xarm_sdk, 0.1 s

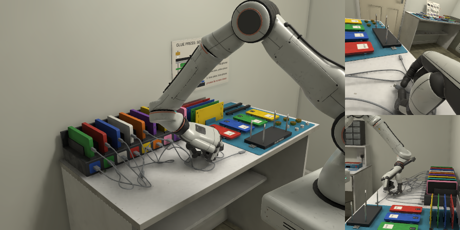R 575 46 6, 26 -28 -92, -59 -80 7, 0, tips 25 53 155, 26 78 156, 9 64 89, -14 61 80, -31 60 72. Base. Camera -288 748 572, 79 -51 -34, -55 -84 -2
arm.set_servo_cartesian([574.7, 45.6, 5.8, 175.6, -22.0, -34.8])
arm.set_gripper_position(0)
arm.move_thumb(24.7, 53.4, 154.7)
arm.move_index(26.1, 78.2, 155.9)
arm.move_middle(9.0, 63.8, 88.9)
arm.move_ring(-14.2, 61.2, 79.7)
arm.move_little(-31.4, 59.8, 72.1)
base.move(0.0, 0.0, 0.0)

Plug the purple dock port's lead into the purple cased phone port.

arm.set_servo_cartesian([573.8, 44.9, 7.6, 171.5, -19.8, -33.4])
arm.move_thumb(25.6, 61.5, 150.6)
arm.move_index(27.1, 71.4, 152.9)
arm.move_middle(9.0, 63.9, 89.4)
arm.move_ring(-14.3, 61.8, 79.5)
arm.move_little(-30.8, 59.8, 72.0)
base.move(0.1, 0.0, 0.0)
